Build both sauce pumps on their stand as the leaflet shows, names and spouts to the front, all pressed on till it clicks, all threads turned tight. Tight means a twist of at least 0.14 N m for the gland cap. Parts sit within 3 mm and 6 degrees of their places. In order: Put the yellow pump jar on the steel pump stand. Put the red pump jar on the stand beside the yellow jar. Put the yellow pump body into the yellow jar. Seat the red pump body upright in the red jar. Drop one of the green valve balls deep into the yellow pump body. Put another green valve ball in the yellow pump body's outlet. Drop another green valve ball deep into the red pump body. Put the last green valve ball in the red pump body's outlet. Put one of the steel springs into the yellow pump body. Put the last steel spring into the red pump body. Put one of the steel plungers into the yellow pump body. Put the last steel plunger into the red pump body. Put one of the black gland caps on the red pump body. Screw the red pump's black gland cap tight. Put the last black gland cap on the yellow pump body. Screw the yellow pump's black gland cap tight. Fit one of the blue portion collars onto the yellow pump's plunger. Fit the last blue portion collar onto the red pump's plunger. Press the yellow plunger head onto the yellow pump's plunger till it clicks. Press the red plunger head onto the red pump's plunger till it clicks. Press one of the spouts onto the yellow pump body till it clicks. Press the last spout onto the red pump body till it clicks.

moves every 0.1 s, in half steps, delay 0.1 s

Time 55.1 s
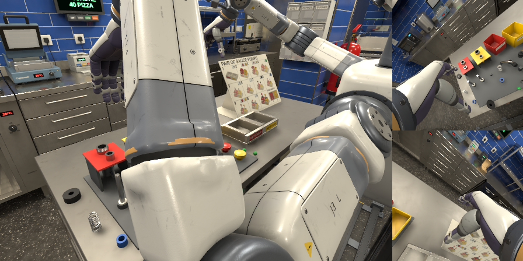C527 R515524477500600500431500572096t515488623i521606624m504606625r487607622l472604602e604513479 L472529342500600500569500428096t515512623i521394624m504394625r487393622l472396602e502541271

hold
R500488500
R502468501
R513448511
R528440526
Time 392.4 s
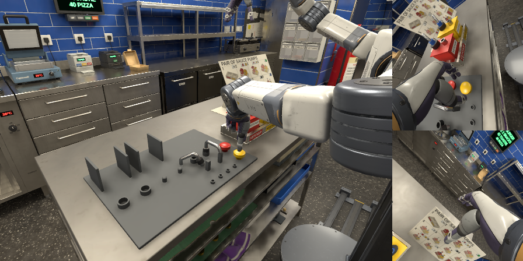C527 R547492512500600500417500556096t515488623i521606624m504606625r487607622l472604602e632490521 L536586403500600500474500404052t515487624i524420625m507420625r490459566l479461560e550522304

L500542500
L500552500
L500546500
L500528500
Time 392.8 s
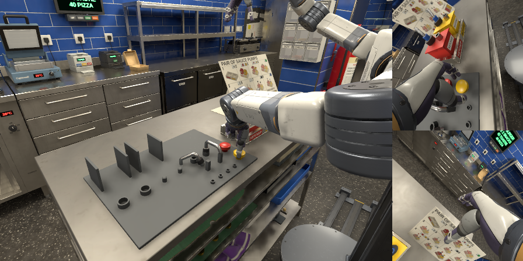C527 R547492512500600500417500556096t515488623i521606624m504606625r487607622l472604602e632490521 L536593403500600500474500404052t515487624i524420625m507420625r490459566l479461560e549523305

hold
hold
Lt500493500i500506500m500506500
Lt500487500i500512500m500512500
Lt500488500i500512500m500512500
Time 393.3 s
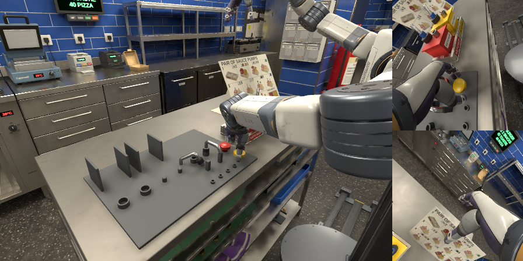C527 R547492512500600500417500556096t515488623i521606624m504606625r487607622l472604602e632490521 L536596403500600500474500404050t515486624i524421625m507421625r490459566l479461560e548524306

Lt500493500m500507500
Lt500497499i499500500m499500499r500500499l500500499
Lt501490497i499501499m499502498r500500497l500500497
Lt502486497i499504499m500504498
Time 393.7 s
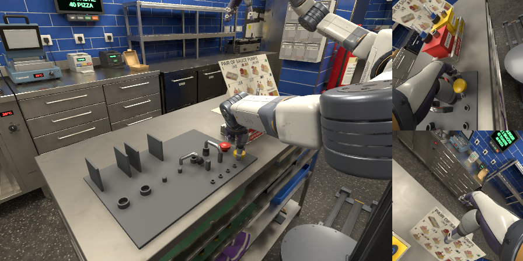C527 R547492512500600500417500556096t515488623i521606624m504606625r487607622l472604602e632490521 L536595403500600500474500404035t515479625i524430626m507429626r490459566l479461559e548524306

Lm500506498r500500497l501499497
Li499508498m500508498r500500497l501499498
Lt500488497r500500497l501499498
Lr500500497l500500498
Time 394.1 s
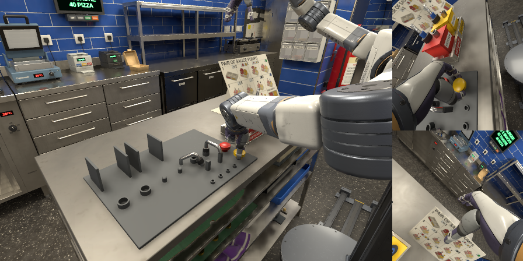C527 R547492512500600500417500556096t515488623i521606624m504606625r487607622l472604602e632490521 L536596403500600500474500404033t516477624i524428625m506428625r490459562l479460556e548524306

Lt500486497i499507499r500500497l500500498
L500486500
L501462502r500499497l500499498
L502428508
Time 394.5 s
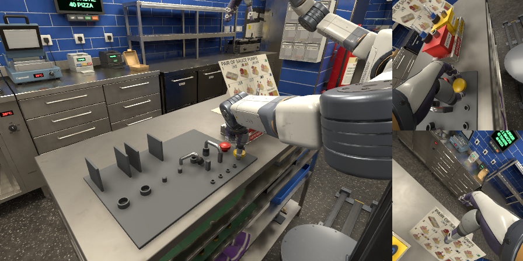C527 R547492512500600500417500556096t515488623i521606624m504606625r487607622l472604602e632490521 L536595403500600500474500404033t515477624i524429625m506429625r490460559l479460553e548524305

L507400517
L514382536
L521380556r499499499l500499499e471460539
L530392581e455448564
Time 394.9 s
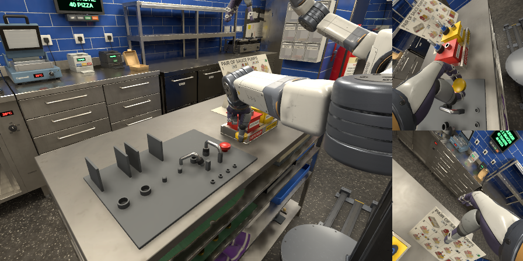C527 R547492512500600500417500556096t515488623i521606624m504606625r487607622l472604602e632490521 L537577406500600500474500403033t515477624i524429625m506429625r490459557l478459552e548521305

L537412600e447444587
L543434615e445442604
L546448624
L546460626
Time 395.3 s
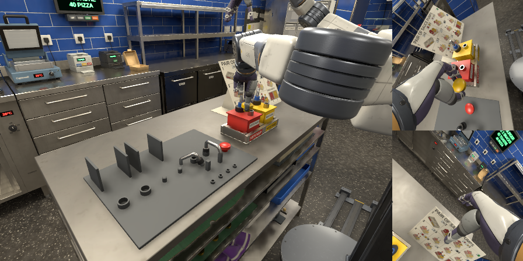C527 R547492512500600500417500556096t515488623i521606624m504606625r487607622l472604602e632491520 L544558425500600500474500404033t515477624i524429625m506429625r490458556l478458551e538510322

L547464630e467450633
L547466628e482446635
L549466630500500500500
L547470620
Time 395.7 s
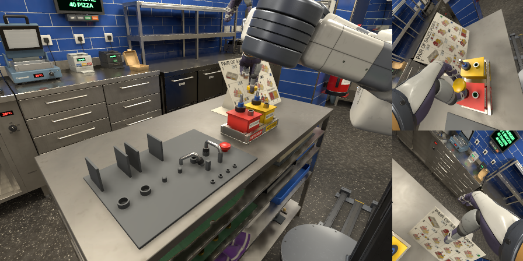C527 R547492512500600500417500556096t515488623i521606624m504606625r487607622l472604602e632490520 L553550451500600500474500404033t514477624i524429625m506429625r490458556l478458551e532499348

L539472606
L527488578e510482578
L517508547
L508518523
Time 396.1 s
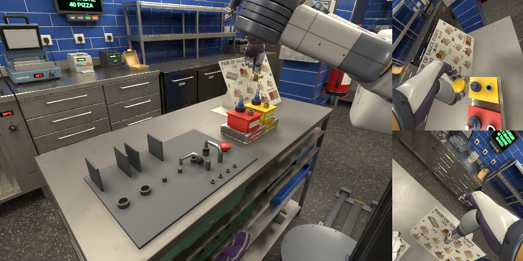C527 R547492512500600500417500556096t515488623i521606624m504606625r487607622l472604602e632490520 L562545473500600499473499404033t514477624i524429625m506429625r490458556l478458551e533493371

hold
hold
hold
hold
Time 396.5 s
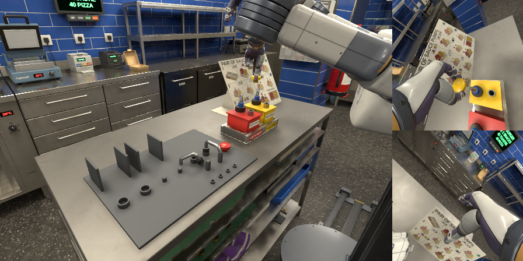C527 R547492512500600500417500556096t515488623i521606624m504606625r487607622l472604602e632490521 L563547476500600499474499404033t514477624i524429625m506429625r490458556l478458551e533493374

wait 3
L501502498
L503506497
L505508495
L506508492
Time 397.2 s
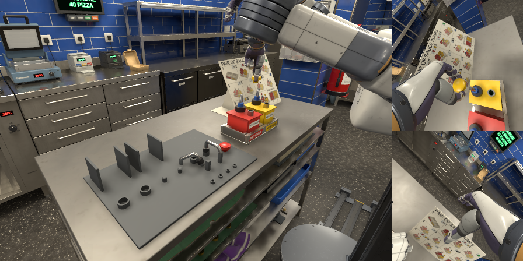C527 R547492512500600500417500556096t515488623i521606624m504606625r487607622l472604602e632490521 L563548475500600500474500404033t514477624i524429625m506429625r490458556l478458551e533494374

L506506492499498498500
L507506494
L505506495
L505508495
